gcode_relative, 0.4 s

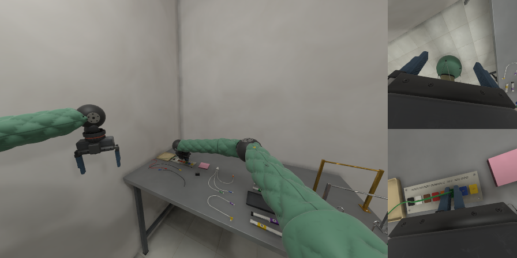R 1064 -406 45, 35 -45 -82, -80 -60 -1, 9. L 732 100 294, 0 0 -100, 0 -100 0, 110. Camera 150 -41 587, 87 -41 -27, -43 -90 0

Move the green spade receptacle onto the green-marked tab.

T1 G91 G1 X0.3 Y-0.2 Z-6.0 A0.0 B0.0 C0.0 S0.2
